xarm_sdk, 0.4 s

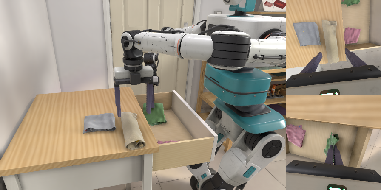R 362 -218 740, 0 22 -98, 0 -98 -22, 4. L 520 109 896, 0 0 -100, -100 -1 0, 99. Base. Camera 636 778 1270, -20 -89 -41, -98 22 0
right.set_servo_cartesian([361.6, -217.6, 739.9, -167.4, 0.2, 0.0])
right.set_gripper_position(23)
left.set_servo_cartesian([519.8, 108.8, 896.4, -179.9, 0.2, -89.6])
left.set_gripper_position(658)
base.move(0.0, 0.0, 0.0)

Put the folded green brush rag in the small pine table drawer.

right.set_servo_cartesian([362.3, -241.9, 720.4, -171.1, -0.1, 0.0])
right.set_gripper_position(33)
left.set_servo_cartesian([519.7, 108.8, 896.4, -179.9, 0.2, -89.6])
base.move(0.1, 0.0, 0.0)
